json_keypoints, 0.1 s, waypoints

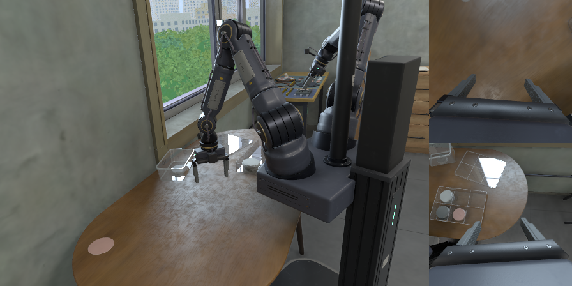R 398 -474 1063, 43 27 -86, 54 -84 0, 88. L 364 223 831, 0 0 -100, -42 -91 0, 110. Base. Camera -460 919 1398, 70 -61 -37, -68 -73 -6
{"right": {"points": [345.8, -506.5, 1166.4, 368.9, -427.9, 1063.3, 427.0, -519.5, 1063.5]}, "left": {"points": [364.6, 223.9, 951.1, 336.8, 164.5, 831.4, 391.8, 282.3, 830.8]}, "base": [0.0, 0.0, 0.000]}

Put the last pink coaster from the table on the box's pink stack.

{"right": {"points": [345.8, -505.6, 1167.2, 368.9, -427.1, 1064.0, 426.9, -518.7, 1064.3]}, "left": {"points": [373.1, 300.2, 943.1, 345.9, 240.7, 823.3, 400.7, 358.7, 822.9]}, "base": [-0.2, -0.1, 0.000]}
